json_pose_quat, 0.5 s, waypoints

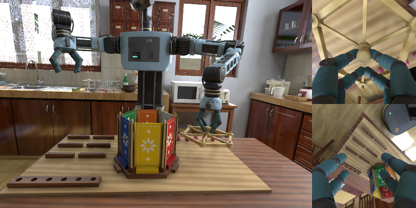R 444 -256 343, 9 14 -99, -82 57 0, 60, tips 19 -38 131, 19 38 131, -19 38 131, -19 -38 131. L 412 375 126, 0 0 -100, -25 -97 0, 12, tips 19 13 131, 19 -14 131, -19 -4 128, -19 7 128. Base. Camera 1070 273 347, -96 -18 -20, -20 98 4
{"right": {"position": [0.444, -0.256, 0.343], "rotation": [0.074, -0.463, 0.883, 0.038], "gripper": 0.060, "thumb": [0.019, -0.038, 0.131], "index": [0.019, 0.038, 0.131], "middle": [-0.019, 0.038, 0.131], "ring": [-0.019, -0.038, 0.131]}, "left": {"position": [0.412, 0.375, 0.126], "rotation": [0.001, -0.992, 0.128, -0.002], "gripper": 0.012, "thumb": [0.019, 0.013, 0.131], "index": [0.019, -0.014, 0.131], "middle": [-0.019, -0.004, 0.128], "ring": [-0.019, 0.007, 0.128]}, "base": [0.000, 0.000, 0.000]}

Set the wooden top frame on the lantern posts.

{"right": {"position": [0.445, -0.256, 0.343], "gripper": 0.061, "thumb": [0.019, -0.039, 0.131], "index": [0.019, 0.039, 0.131], "middle": [-0.019, 0.039, 0.130], "ring": [-0.019, -0.039, 0.131]}, "left": {"position": [0.420, 0.359, 0.251], "rotation": [-0.001, -0.991, 0.131, 0.000], "gripper": 0.000, "thumb": [0.019, -0.002, 0.124], "index": [0.019, 0.011, 0.119], "middle": [-0.019, 0.012, 0.119], "ring": [-0.019, -0.008, 0.120]}, "base": [0.000, 0.000, -0.001]}
